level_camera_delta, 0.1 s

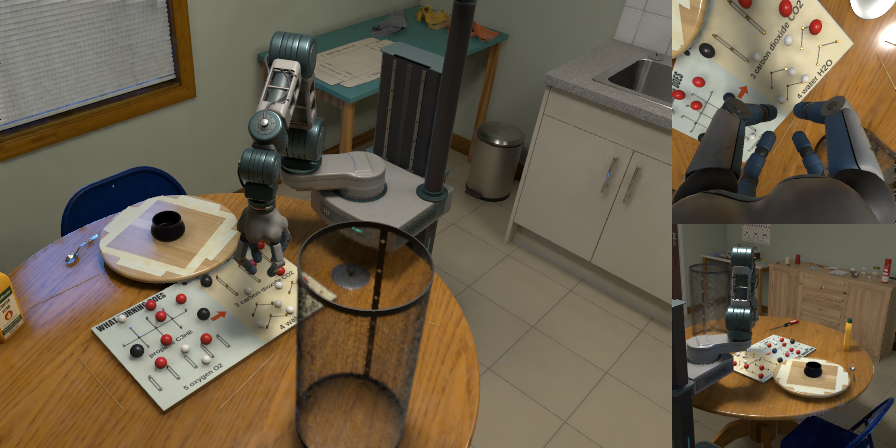R -121 933 1072, 0 100 1, 62 0 -79, 37, tips 0 -26 158, 30 0 158, 0 30 158, -30 0 158. Base. Camera 1135, 3 60 80, 100 -5 0

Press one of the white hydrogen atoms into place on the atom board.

R496544490499502500493t500502500i494500500m500494500r506500500 B500500500
